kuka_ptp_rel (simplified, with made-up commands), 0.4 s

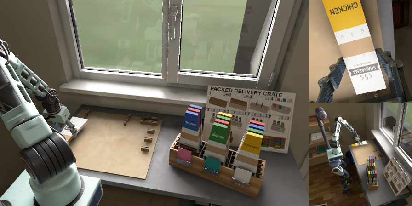R joints -62 44 -32 115 48 18 -3, 458 263 65, 26 3 -97, 3 100 4, 75. Torso joints 382. Base. Camera -342 -384 846, 82 18 -55, 21 -98 -1

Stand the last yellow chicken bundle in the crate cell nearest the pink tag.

PTP_REL {A1 25.01, A2 -16.42, A3 11.24, A4 11.70, A5 17.06, A6 3.47, A7 -20.34}
GRIP(71.1)
